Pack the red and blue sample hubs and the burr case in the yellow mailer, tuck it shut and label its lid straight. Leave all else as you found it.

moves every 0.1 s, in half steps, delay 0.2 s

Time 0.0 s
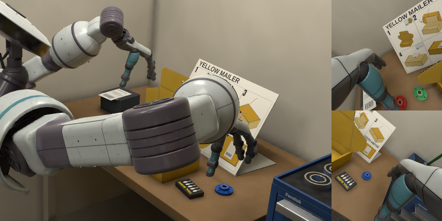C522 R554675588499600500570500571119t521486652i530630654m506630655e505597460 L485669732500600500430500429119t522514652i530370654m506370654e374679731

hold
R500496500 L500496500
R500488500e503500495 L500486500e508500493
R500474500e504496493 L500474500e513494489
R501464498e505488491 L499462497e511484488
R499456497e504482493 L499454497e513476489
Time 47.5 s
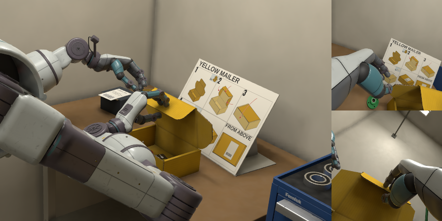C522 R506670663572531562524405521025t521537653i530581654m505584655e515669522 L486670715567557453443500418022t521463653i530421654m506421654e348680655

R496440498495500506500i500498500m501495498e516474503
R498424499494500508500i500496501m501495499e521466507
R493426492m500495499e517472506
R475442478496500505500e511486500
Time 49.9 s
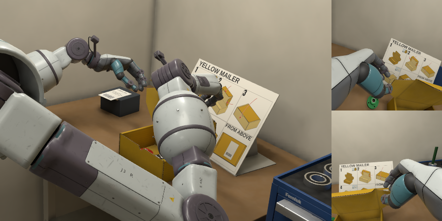C522 R535649635492575565592481533022t521537653i530579655m506579654e526662487 L486670715567557453443500418022t521463653i530421654m506421654e348680655

R571576497520486529500
R558580508520486524500
R538564513517490516500
R516534509
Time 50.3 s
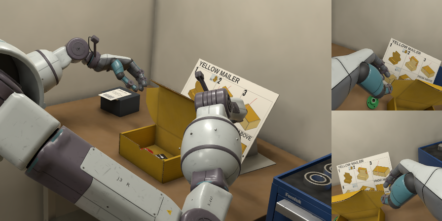C522 R551664634467561572591499542022t521537653i530579655m506579654e524664475 L486670715567557453443500418022t521463653i530421654m506421654e348680655

R503510503
R497502501
hold
hold
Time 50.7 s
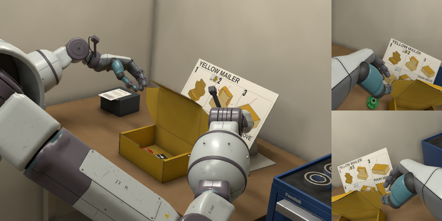C522 R553668636464557574590500544022t521537653i530579655m506579654e523665474 L486670715567557453443500418022t521463653i530421654m506421654e348680655

hold
R501502498
hold
hold
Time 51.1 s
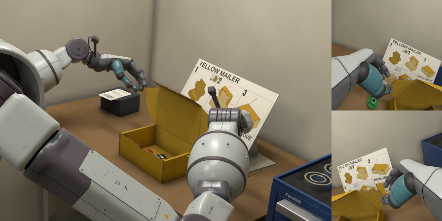C522 R553668636464558574590500543022t521537653i530579655m506579654e523666475 L486670715567557453443500418022t521463653i530421654m506421654e348680655

hold
R498500514t500502500i500498500m500498500 L522504501500502500500t500499500m500501500
R496500529i500499500m500499500 L539506500500504500500m501500500
R488504536t501507498i500496499m500498499 L542508488t501493498i500504499m500502499
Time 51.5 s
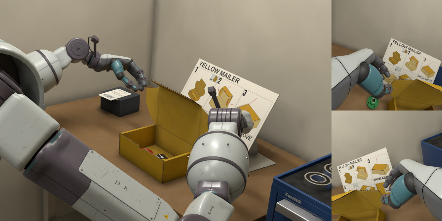C522 R553668636465558574590500543022t521537653i530579655m506579654e523666474 L486670715567557453443500418022t521463653i530421654m506421654e348680655

R481508533t500501500i500499500m500499500e497508527 L532508477t500499500i500502500m500502500
R473506530t500504499i500497499m500498499e495510526 L526508466t500497500i500502500m500501500
R475502526t500506499i500495499m500497500e494512524 L522506466t500492498i500505498m500503499
R484504517t500499500i500500501m500500501e494510517 L514504478t501484495i500510497m500505498
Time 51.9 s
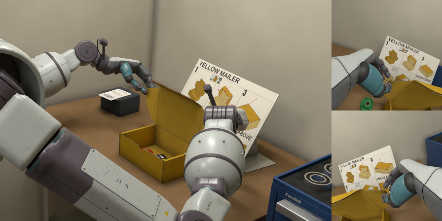C522 R550669643464558574590500544016t522540653i530576654m506577654e522668482 L495672711566557452441500419017t522460652i530423654m506422654e355681654

Rt500499500i500501500m500501500e498504505 Lt499503501i500498501m500500501
Rt499495501i500503501m500501500 Lt500505502i500496502m500498501
Rt500498501i500498500m500498500 Lt500500501i500499500m500499500
Rt500502501i500497501m500496501 Lt502485495i500510497m500506498
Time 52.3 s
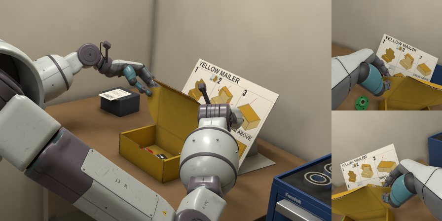C522 R548670645464558574590500544015t522541652i530575654m506577654e521669484 L497672708567557452442500419011t521456652i530425654m506424654e356682653

Ri500495500m500496500 Lt500502501i500499501m500500501
Rt500505500i500494500m500495500 Li500499502m500502501
Rt500505500i500494500m500494500 Lt500502501i500497501m500499501
Rt500505500i500494500m500495500 Lt501488496i500507497m500504498
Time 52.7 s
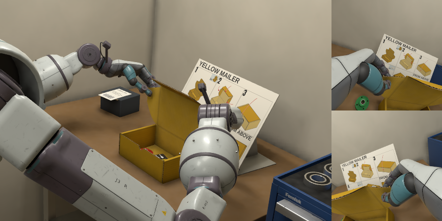C522 R547669645464558574590500544008t522543653i530571655m506573655e521669484 L497672708567557452442500419008t522455652i530427654m506425654e356682653

Rt500504500i500495500m500494500 Lt502477492i499513495m500507497
Rt500503499i500497499m500498499
Rt501512495i500492496m500496497 Lt502485495
Rt502520492i499487494m501494496
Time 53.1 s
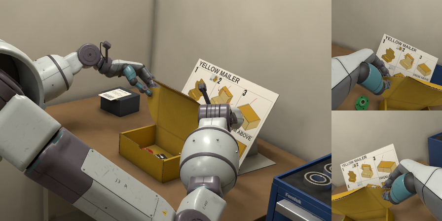C522 R548669645465558574590500544001t522546654i530566655m506568656e521669484 L497672708567557452442500419000t522449651i530431652m506427653e356682653

R498500499500504500500t502523491i499486494m501492496 L500500500500498500500m501506498
R495500498500516500500t502521492 L495500496500484500500t502485494i500510496
R487500494500528500500 L491502491500470500500
R484500493500536500500 L489500486500464500500
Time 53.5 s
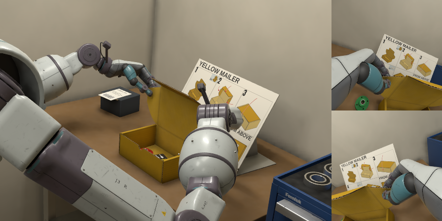C522 R547670645466558574591500541000t522548652i530565654m506568654e521669484 L497672708567557453443500418000t522449651i529431653m506428654e356682653

R484500493500538500500 L489502486500464500500
R483500494500538500500e458546530 L491502485500464500500
R481500494500538500500e460542535 L492502483500462500500t502484494m500507497
R476500494500538500500e457542542 L490502478499462502500
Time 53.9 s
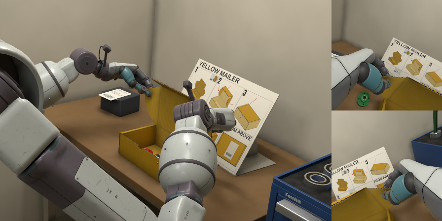C522 R545670644485557581598500518000t521548652i530564654m506569655e513679487 L495672706577557471465500406000t522449651i529432653m506427654e353689646

R471502496500538500500e454540549 L490504474499462502500
R463502499498538499500 L491504465500464500500
R453504503498534499500 L494506456500466500500
R447504511501530498500 L500508447500470500500m500509496
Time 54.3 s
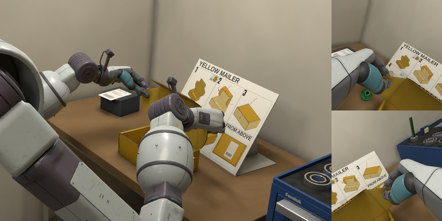C522 R541670643507557582600500492000t521548652i530564654m506570655e505688495 L493672703582557493491500400000t522448651i529431653m506426654e357698634

R446506517503526497500 L506508443501476498500
R445508524504522495500e457522551 L514512445502480495500e530530432
R448512527506518492500t503520492i499484493m500495497e463518543 L517514448505484494500i500512496m501504499
R452518520508512488500 L510522454508488488500
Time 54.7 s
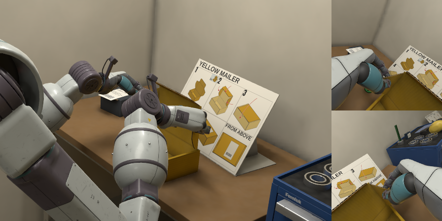C522 R532670643524555580596499471000t522548652i530567655m506566653e494694505 L492672693583555511512501401000t523448651i529430653m506430653e364707619

R456526506511504485500t501522492m500498499 L499530458511494485500i500512496m500501500e465524445
R459536495515498481500 L489538462514500482500e436522452
R463544490517492477500 L483546468518506480500t498482493m500499500e424520450
R466550489515488476500m500495498 L483552475521512479500e418516454
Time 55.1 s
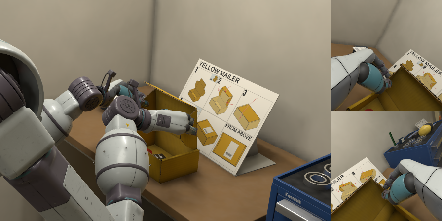C522 R525672644537546581592493462000t523547653i528569655m506565653e487699509 L492675686586546522522507403000t525450652i530427654m506432652e364712606

R472554490515486476500 L486556478521514479500t499483493m500502499e424512455
R475558491515484476500 L488560482521514479500e442510448
R479562493513482475500 L492562483522516481500e459510444
R482562496513482475500 L495560487523516482500e480510436
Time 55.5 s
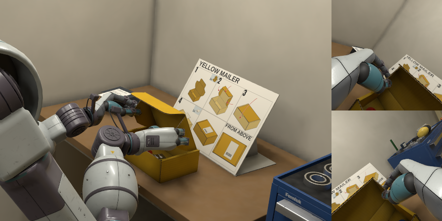C522 R519679640541527587591481463000t523547653i528570655m506565653e483703496 L486682681593527524520519404000t525449652i530426654m506431652e348716595

R486562498511484476500 L497560488521514483500e511512422
R490546502505486485500 L505546489513512491500
L510526492
R496510509
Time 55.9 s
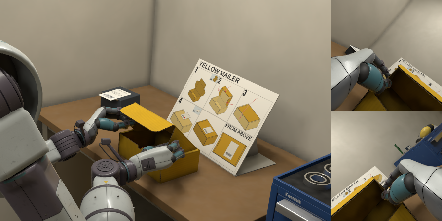C522 R516689637539509592588467466002t523546654i529571656m506565654e482704485 L482692679597510521516532407001t525449652i530425654m506431653e346719578

hold
Rt500518494i500484495m501496498 Lt499487495i499513496m500502499
R495508506t500506498i500495498m500499499 L511508496t500496499i500504499m500501500
R496508505t500499500i500500499m500500499 L509508495t500501500i500499500m500499500
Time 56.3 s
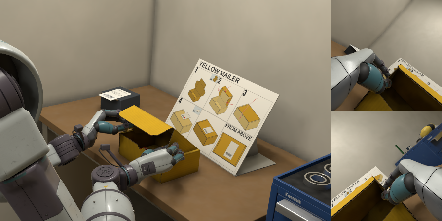C522 R516690637538508592588467467002t523546654i528571656m506566654e482704484 L482692679598509520516533407001t525449652i530425654m506431653e348719573

R495506502i500500499m500501500 L506506496
R496504500t500499500 L503502497m500499500
R496502498t500499500i500499500m500501500 L500500500t500501500i500501500m500498500
R497502497t500497500i500501500m500503500 L498500499t500503500i500498500m500496500
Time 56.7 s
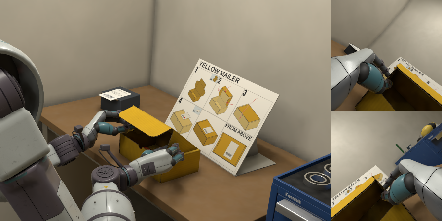C522 R516690637536510593589467469006t524544654i528574656m506567654e482704483 L483693678598510519515533407005t525451652i530422655m506430653e347719574

R497502497t499494499i500504499m500508500 L497500497500502500500t500504500
R497500492t498494499i501504498m500509500 L493498497t500501499i500500499m500499500
R493490477t498497500m500507501 L478492495t499505500i500498499m500497500
R491478457i501501500 L460480497t498510501i500494499m500493501
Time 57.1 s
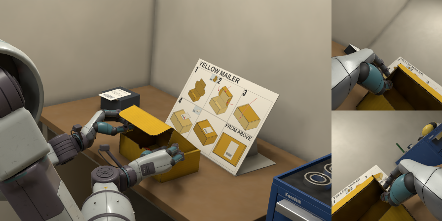C522 R515690636535510593589467470014t523540653i528577655m506572654e482704482 L482693678598510518514532406011t525454652i530418655m506426653e345719576

R505462434t499501500i501499500e517482438 L440466517t497514501i500490499m500488501
R524450421t500498500i500501501m500503500e532468424 L432454540502500501500t497515501i500489500m500487501
R532446433492496499500t500495500i500504500m500506500e544458426 L442454546503500508500t498514501i500490501m500487501
R528450453482492496500t500491500i500508500m500509500e552452438 L460464541503500517500t499513500i500490501m500488501
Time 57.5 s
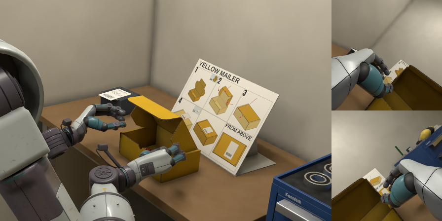C522 R515684625535511593590467470019t522538653i530578654m506577655e483703473 L472687680598510518514533407030t523465653i530412654m506418654e335717579

R514448478475488493500t500489500i500510500m500510500e560446459 L487474534506500527500t500513500i500490500m500489500
R503448499468484492500t500489500i500511500m500511500e566444479 L511484525508502532500t500512500i500489500m500489500
R495452515466482493500e566446499 L524490520509502535500t500512500i500489500m500489500
R491456525466482493500m500504500e566446514 L529496518510504537500t500512500i500489500m500489500
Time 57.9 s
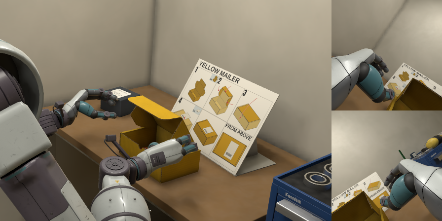C522 R519674617529522593590460481039t521528654i530588655m506588654e494693461 L466681688596523518509537408060t522481653i530399655m506403654e318708602

R489456530467482492500e566444525 L531494518510506537500t500512500i500489500m500489500
R485458533466484493500e564444533 L531496518508508536500t500512500i500489500m500489500
R484458535466484493500 L531496518508510536500m500491500
R483460538464482493500 L534494517508512536500i500497500
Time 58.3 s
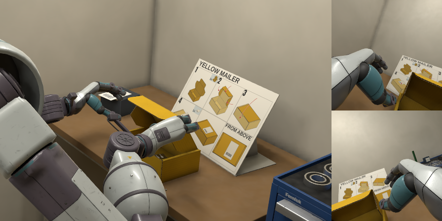C522 R517666622520543588588453503050t521523654i530593655m506593655e508682463 L472680692587545518496544410088t521496653i530384655m505389655e314694628

R481462542464482493500 L536496518506516536500i500501500
R480462544466482493500e553440568 L535496520506518536500i500502500e526408593
R480464546466484493500e551436573 L534498522505520533500i500502500e530412584
R478464549466484493500 L537498521503522532500e534420570
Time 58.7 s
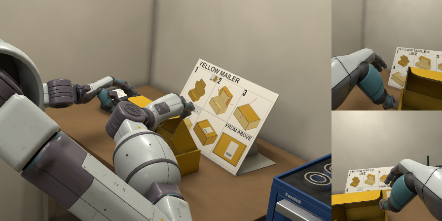C522 R512658629514563576583451526050t521523654i530593655m506593655e519671474 L478681696575565514477545414100t521502653i530380655m505382655e317678650

R476464553463484494500 L537500521502524529500e538426561
R475466555464484493500 L537498521503524528500e541430556
R475468557466484493500 L535504520501526527500
R475472561466484493500 L535506520499528526500
